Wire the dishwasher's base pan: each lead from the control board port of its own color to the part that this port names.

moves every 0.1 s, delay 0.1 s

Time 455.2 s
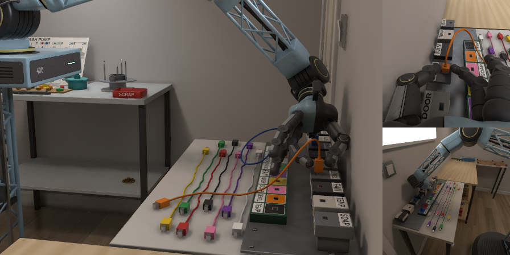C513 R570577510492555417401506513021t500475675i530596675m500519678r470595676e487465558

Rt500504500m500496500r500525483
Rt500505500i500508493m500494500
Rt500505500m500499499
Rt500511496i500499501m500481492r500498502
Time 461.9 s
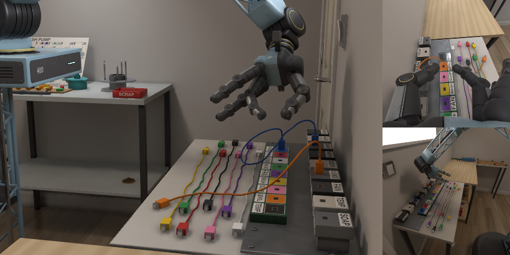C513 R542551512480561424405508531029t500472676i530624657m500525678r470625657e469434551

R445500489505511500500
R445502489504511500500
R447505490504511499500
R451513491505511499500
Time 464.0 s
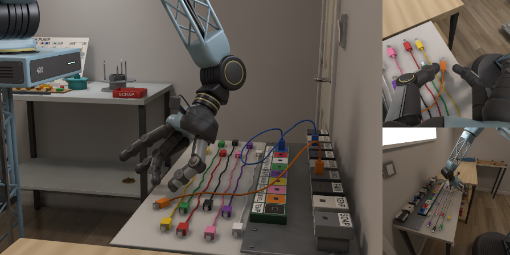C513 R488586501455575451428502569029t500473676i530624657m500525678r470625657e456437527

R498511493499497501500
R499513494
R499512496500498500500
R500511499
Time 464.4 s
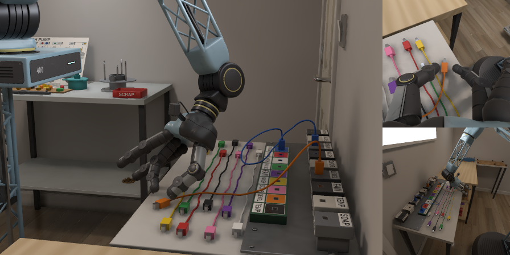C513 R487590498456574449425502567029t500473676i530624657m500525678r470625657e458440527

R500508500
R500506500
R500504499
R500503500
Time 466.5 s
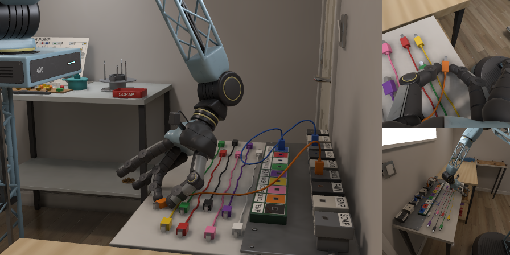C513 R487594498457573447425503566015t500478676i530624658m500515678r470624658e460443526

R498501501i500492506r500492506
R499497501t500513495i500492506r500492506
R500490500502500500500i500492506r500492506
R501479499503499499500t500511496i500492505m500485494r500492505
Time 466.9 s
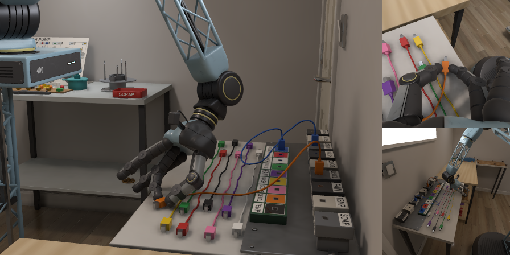C513 R487593498457573448425502566012t500479675i530615665m500515677r470614665e460443526

R502468499507498497500t500507498i500492505m500491497r500492505
R504458500511497495500t500506499i500492505m500493498r500492505e461462492
R507451498514497493500t500506498i500492505m500491497r500492505e451459490
R507448497516496492500t500508498i500492505m500489496r500492505e447460491
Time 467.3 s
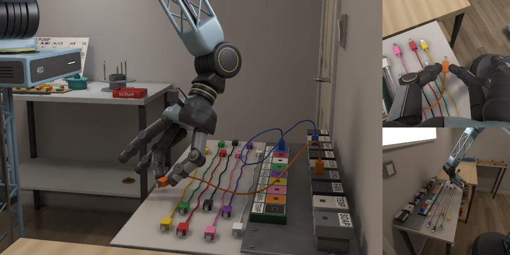C513 R489579498462581455422499563013t500479676i530605671m500515678r470605671e450432525

R510451497517495492500t500509497i500494503m500487495r500494503e448466491
R513457497517495491500t500510496m500485494e452476488
R516466496517495491500t500511496i500498501m500483493
R519473496518495492500t500512495i500497501m500481492r500498501
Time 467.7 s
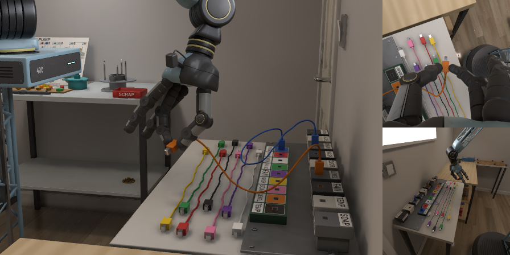C513 R493560497475593473418494557013t500479676i530598675m500515678r470598675e429418521

R521478496518495492500r500497501
R522481495518495491500
R522484494518495491500i500499500
R523486494518495491500
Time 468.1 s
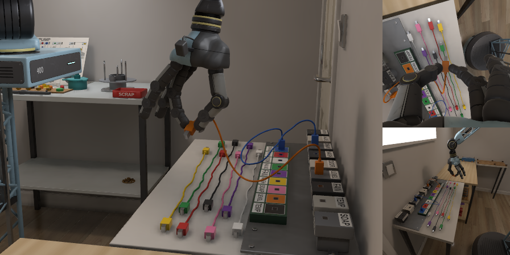C513 R502551496487599495413491549012t500480676i530595676m500515678r470595676e417418513

R525491494518496491500
R526496493518496491500
R526499492517495491500
R526501492517495490500
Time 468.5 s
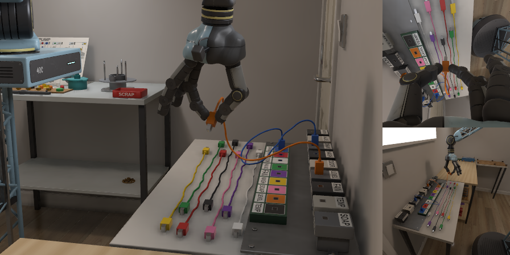C513 R511548494497599516409490541012t500480676i530595676m500515678r470595676e411429501

R526502492517496490500
R526502492518496491500
R527505492517496491500
R527509493517496491500
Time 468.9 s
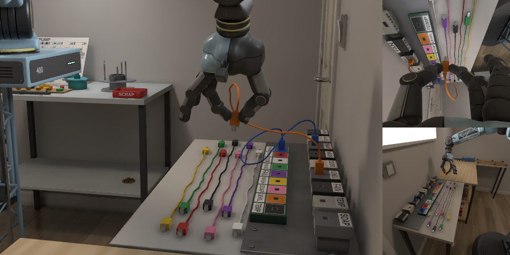C513 R524548491508590543405493532012t500480676i530595676m500515678r470595676e411448489

R525517494516496492500
R524527494514496493500
R523538495512496493500
R521544496511497494500
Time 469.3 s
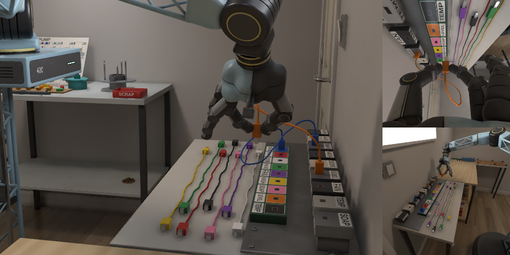C513 R534556488513578561403497525012t500480676i530595676m500515678r470595676e418471483

R518545497509498495500t500510496m500483492
R516541498506499496500t500512496m500481492e518556502
R512532499503499498500
R509523499501500499500
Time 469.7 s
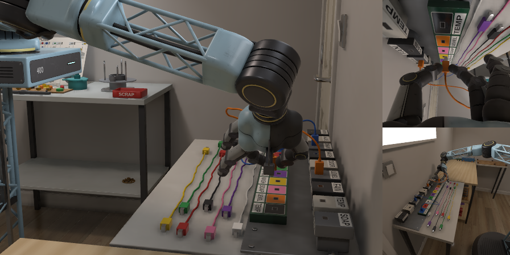C513 R541573487516569571402500521012t500480676i530595676m500515678r470595676e427495484

R506515499
R503509499t500508497i500499500m500487495r500499500e498525500
R502505500t500505498m500492497e495523499
Rt500506498m500491496
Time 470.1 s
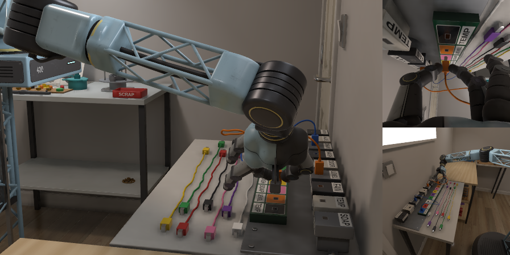C513 R544579487516569571402501521013t500479676i530594676m500515678r470594676e430505485

Rt500505498i500501500r500501500
hold
Rm500491497
hold
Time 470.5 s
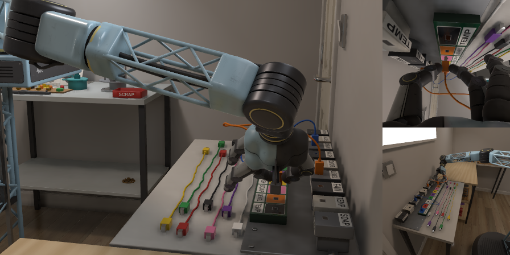C513 R544579487516569571402501521013t500479676i530595676m500515678r470595676e430508485

R500500500
hold
hold
hold
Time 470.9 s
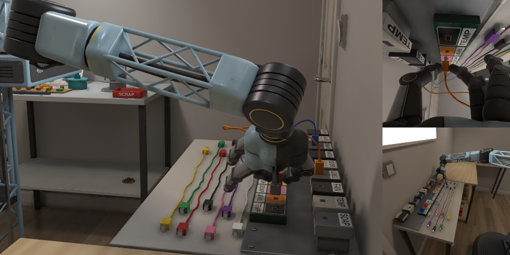C513 R544579487516569571402501521014t500479676i530595676m500516678r470595676e430508485

hold
R499502501
R499504501501500500500e499508500
R499507501501500501500e501514501
R499508500e501514501
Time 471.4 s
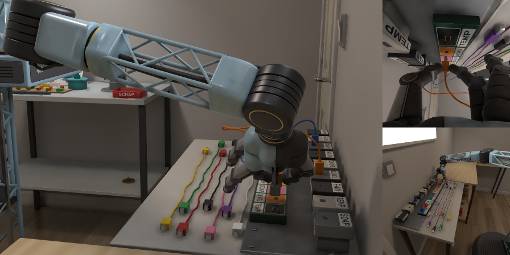C513 R543580487516569571402501521014t500479676i530595676m500516678r470595676e429509485

R499507501e499508501
R499505501e501504500
R500505500
R500504500
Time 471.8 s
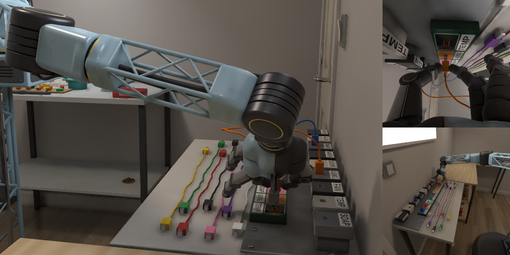C513 R543583487515568571402500521014t500479676i530595676m500516678r470595676e430513486

hold
hold
hold
hold
hold
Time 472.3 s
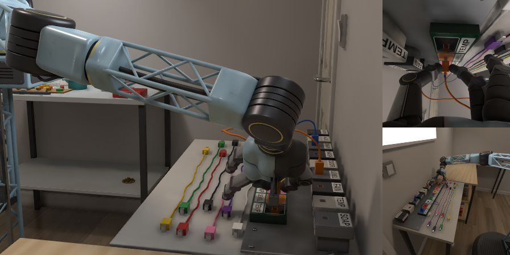C513 R543584487515568571402500521014t500479676i530595676m500516678r470595676e430514486

R500500500
R500501500
hold
R500502500
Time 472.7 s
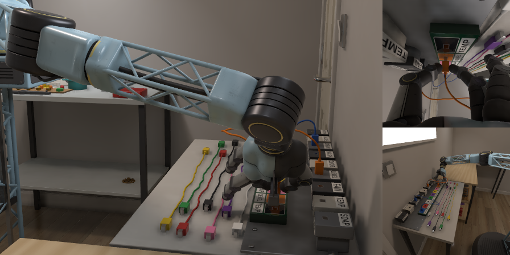C513 R543584487515568571402500521014t500479676i530595676m500516678r470595676e430514486

hold
hold
Rt500507498m500489496
Rt500508498m500487495
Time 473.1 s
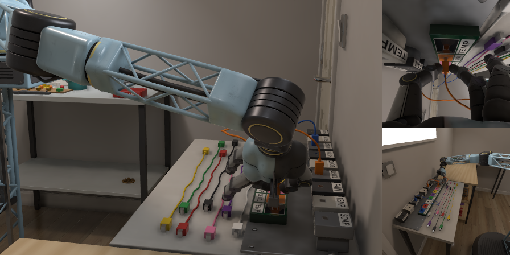C513 R543584487515568571402500521013t500479676i530595676m500516678r470595676e430514486

Rt500509497m500485494
Rt500510496m500483493
Rt500511496m500482492
Rt500512496m500481492
Rt500514495m500478490
R500501500t500517493m500473487
R500502500t500518493m500472486
R500504501
R501505501m500472486
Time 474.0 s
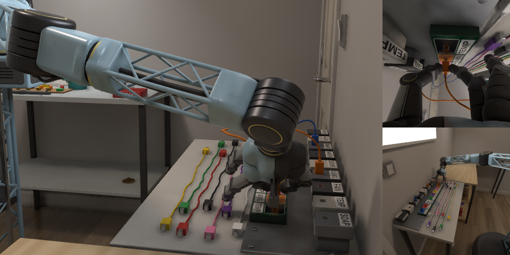C513 R543585487515568571402500521012t500480675i530595676m500515678r470595676e430514486

R501505501
R501505502
hold
hold
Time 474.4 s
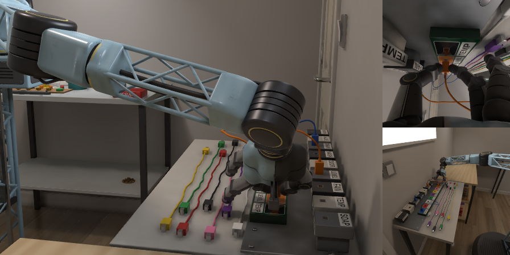C513 R543586487515568571402500521012t500480675i530595676m500515678r470595676e430515486

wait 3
Rt500509497m500485494
Rt500499500m500499500
Rm500501500
Rt500499500
Rt500499500
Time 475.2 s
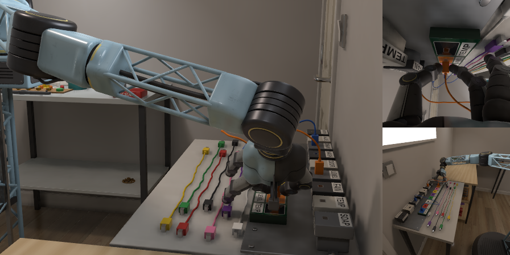C513 R543586487515568571402500521015t500479676i530595676m500517678r470595676e430515486

Rt500499500m500500499
Rt500497500m500503500
Rt500497500
hold
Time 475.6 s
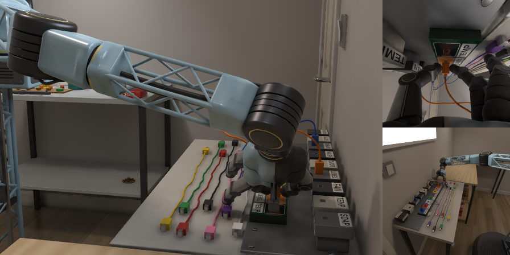C513 R543587487515568571402500521017t500477676i530595676m500518678r470595676e430515486

Rt500499500i500511494m500503500r500511494
R500499500t500501500i500517491m500502500r500517491
R501498501t500501500i500517491r500517490
R501497502i500516490r500516489
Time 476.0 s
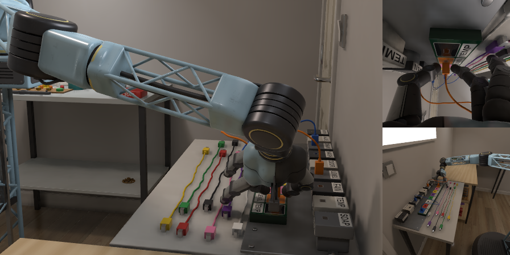C513 R543587487515568571402500521023t500475676i530603672m500521678r470603672e430515486

R501497503500499499500i500514489r500514489
R501498502i500511491r500511491
Rr500507494
Rr500504497
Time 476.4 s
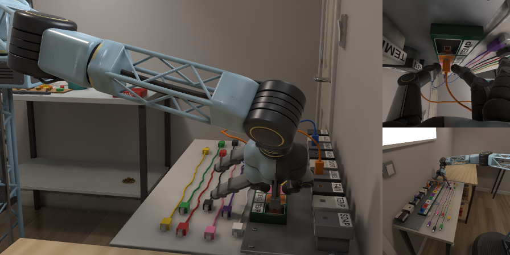C513 R544586488515568572402501521022t500476676i530621660m500522678r470621660e430515486

hold
Ri500501499
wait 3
Rt500501500m500499500
Rt500504500m500495500
hold
Rt500504500m500495500
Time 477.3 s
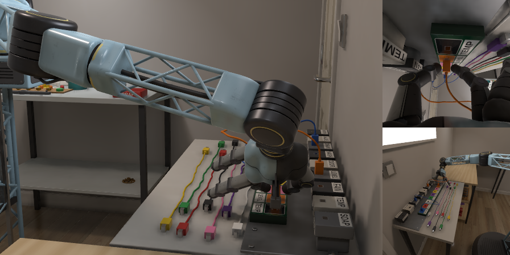C513 R544586488515568572402501520020t500477676i530625657m500520678r470625657e430515486

Rt500504500m500501500
Rt500505498i500499501m500491497r500499501
Rt500516493i500494505m500473487r500494505
Rt500526486i500493506m500457475r500493506
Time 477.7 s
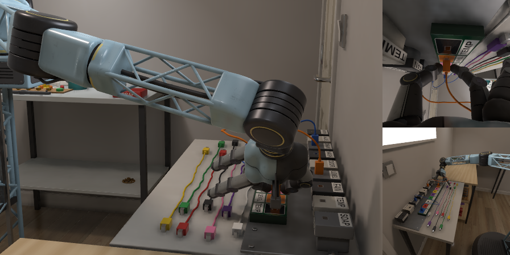C513 R544586488515568572402501520015t500480676i530625657m500519678r470625657e430515486

Rt500529484i500492506m500454471r500493506
R500501501t500529485i500492506r500492506
R500502501i500492506r500492506
R500505501i500492505r500492506
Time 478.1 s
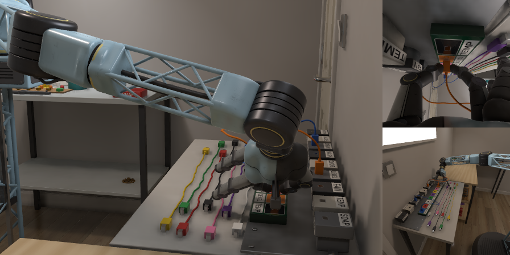C513 R544586488515568572402500520011t500482674i530616664m500516677r470617664e430515486

R501508502i500492505r500492505
R501510502i500492505r500492505
R501512503i500492505r500493504
R501513503i500492505m500455473r500493504
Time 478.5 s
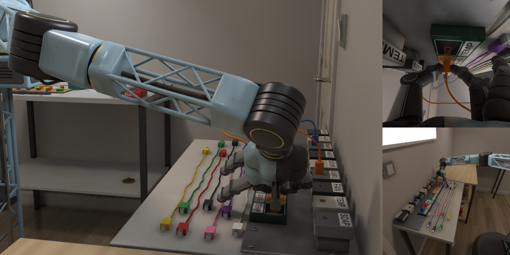C513 R544586489516568572402501520011t500483674i530607670m500517677r470607670e431515486

R501511503i500492504m500455472r500494503
hold
R500510502r500496502
Ri500497501r500496502
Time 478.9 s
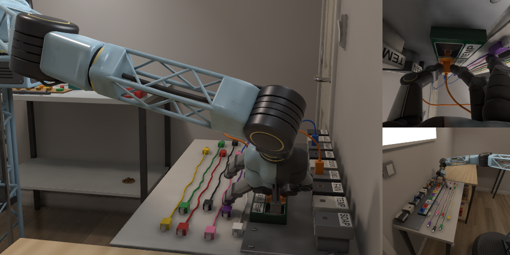C513 R544587489516568572402501520011t500483674i530597675m500516677r470600674e431516487

hold
hold
hold
R500508502
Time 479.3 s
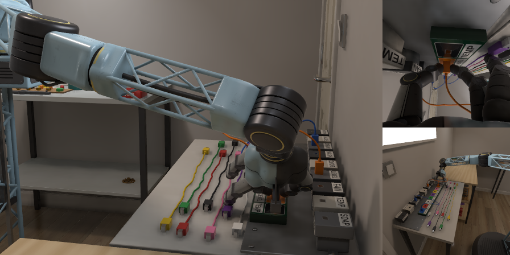C513 R544587489515568572402501520011t500483674i530595676m500516677r470596676e431516487

R500506502
R500503501
R500500501
R500499501
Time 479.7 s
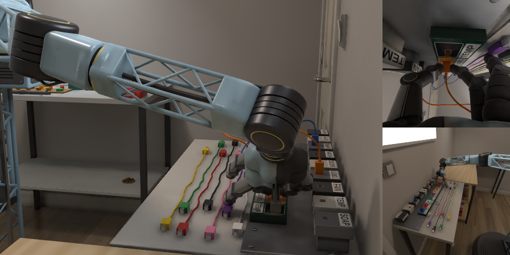C513 R544587489515568572402500520011t500483674i530595676m500516677r470596676e431516487

R500499500
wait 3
R500499501
hold
hold
R500499500t500515494m500475489
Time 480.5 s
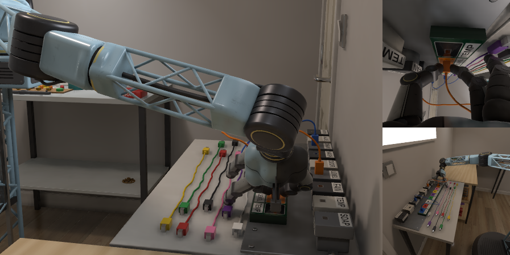C513 R544587489515568571402500520011t500482674i530595676m500516677r470596676e431516486

R500498500t500500499m500499500
Rt500499500m500501500
hold
Rt500500499m500500499
Rt500499499
Rt500496500m500503500
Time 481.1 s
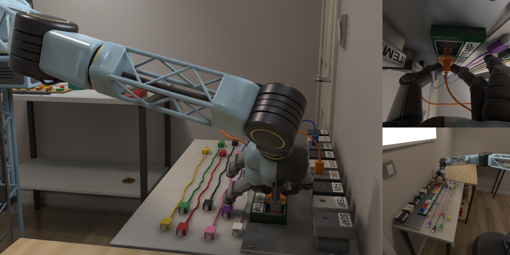C513 R544587489515568572402500520016t500480674i530595676m500519677r470596676e431515486

Rt500495500m500503500
Rt500497500
Rt500498501i500512494m500502500r500512494
R500499499t500498501i500517491m500502500r500517490
R499497498i500517490r500521487
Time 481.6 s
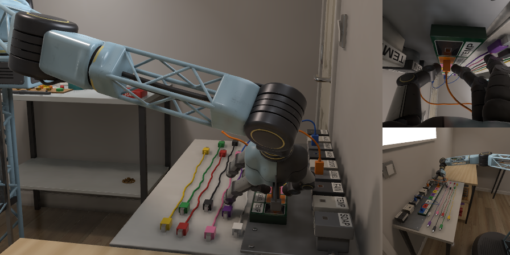C513 R544587489515568572402501520023t500476674i530596675m500522678r470598675e430515486

R499492495t500498501i500516489r500517488
R498486492i500514490r500512491
R498478490m500501500r500507494
R497470489i500506495r500504496
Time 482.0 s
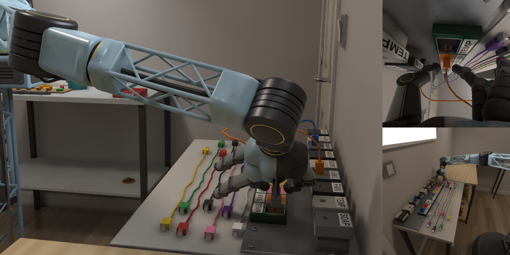C513 R544584487515568572402501521026t500474676i530618662m500524678r470620661e431514486

R497462490499500500500i500502498
R497456492498500500500
R495455496496500501500i500504496
R491456497492500502500r500501499
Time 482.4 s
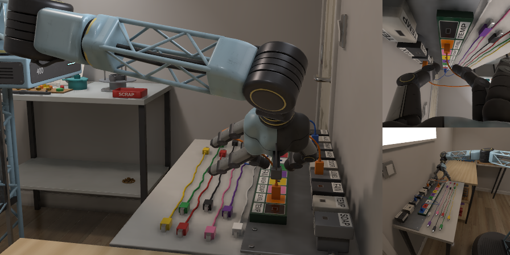C513 R543569483516569570402501521027t500474676i530621660m500524678r470624658e429506485

R486461499487500503500
R482467499483500503500
R479475498482500503500
R475481497481500504500
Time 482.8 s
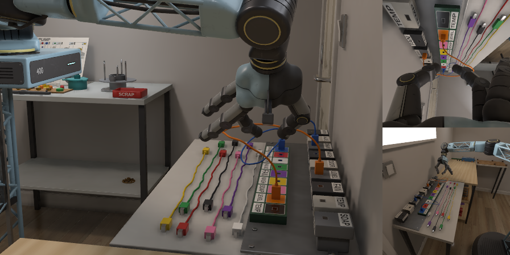C513 R537553482513581557402501521027t500474676i530621660m500524678r470625657e420488481

R472488496480500504500
R469493497480499504500
R467497496480499505500
R467499496480500505500
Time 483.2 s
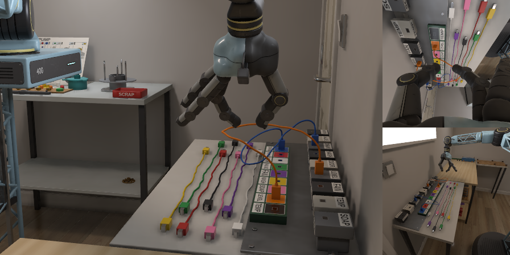C513 R526548480509594533402502520027t500474676i530621660m500524678r470625657e408468481

R468502497480500504500
R470506498480500504500
R473512498480500504500
R477519499480500505500
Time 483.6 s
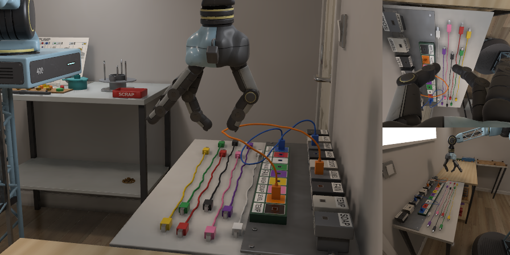C513 R514548477504600508402503520027t500474676i530621660m500524678r470625657e399451485

R479524499480500505500
R481526500480499504500
R481527500480499504500
R481528501480500504500
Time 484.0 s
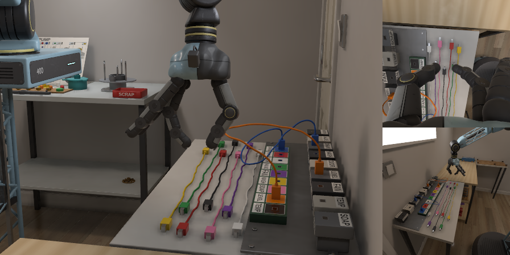C513 R504557476499598479402502519027t500474676i530621660m500524678r470625657e401440491

R482529500480500504500e529496510
R482529500480500505500e532503508
R483529500481500504500e533510506
R485531501483500503500e533516504
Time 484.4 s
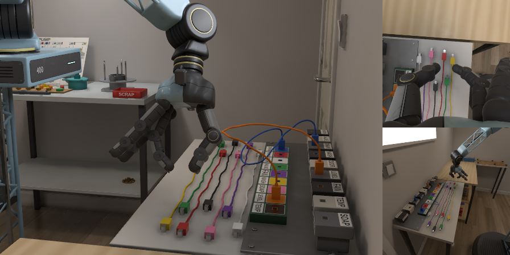C513 R495570475493586450401502517027t500474676i530621660m500524678r470625657e411437496

R488530501486500503500e530521501
R492527500490500502500e524522498
R496522500494500501500
R498515500
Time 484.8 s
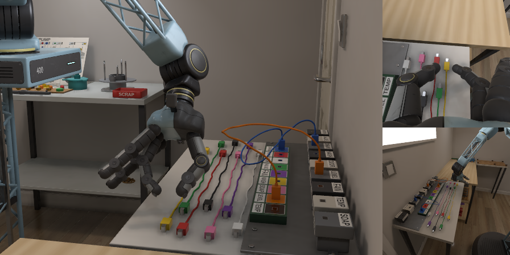C513 R490582475491574434401502516027t500474676i530621660m500524678r470625657e423444496

R499509501
R500503500
hold
R500500500
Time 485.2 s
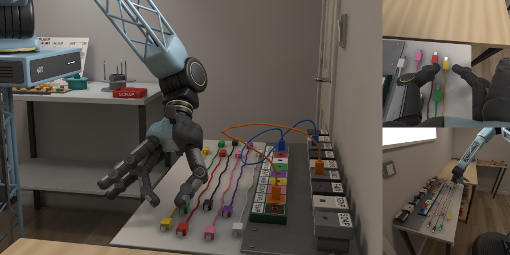C513 R490586475491573432401503516027t500474676i530621660m500524678r470625657e425448496

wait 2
R497503497500501501500
R495507494
R494512492
R495513494500501500500
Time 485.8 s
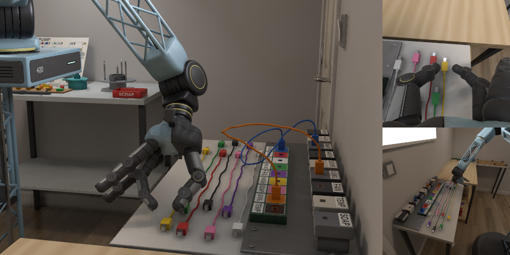C513 R488588473489573432401502517027t500474676i530621660m500524678r470625657e426449495

R496511497
R497506500
R497503501
R497503501
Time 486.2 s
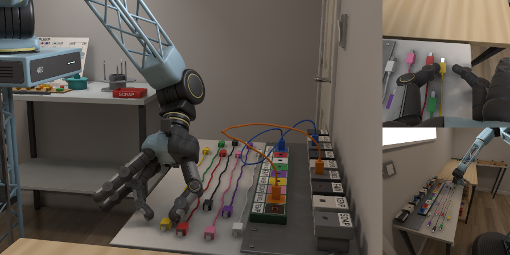C513 R487592472489573432402502518028t500474676i530621660m500524678r470625657e426452494

R498504500
R498506500
R499507500
R499507500
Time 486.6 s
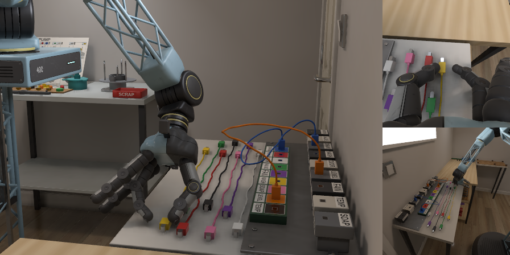C513 R486593472489573432402502518028t500473676i530621660m500524678r470625657e426452494

R498507500
R498505500
hold
hold
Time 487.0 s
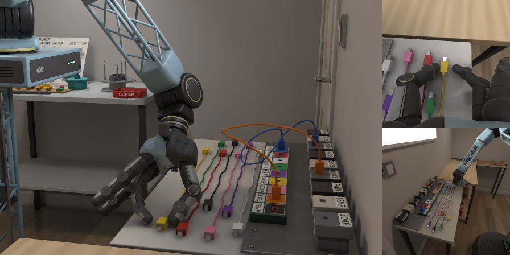C513 R486594472489573432402502518029t500473676i530621660m500524678r470625657e426453493

hold
Rt500503500i500503497m500498500
Rt500505500m500496500
hold
Rt500505500m500496501
Rt500506500m500496501
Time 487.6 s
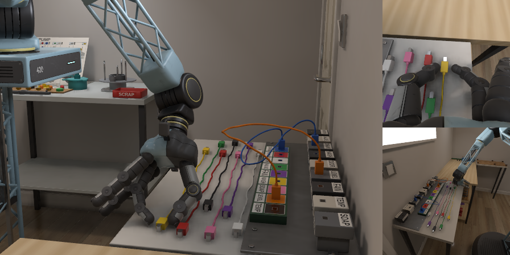C513 R486594472490573432402503518025t500474676i530621661m500522678r470625657e426453493

Rm500496500
Rt500507500m500494500
Rt500507499m500494499
Rt500507499m500495500
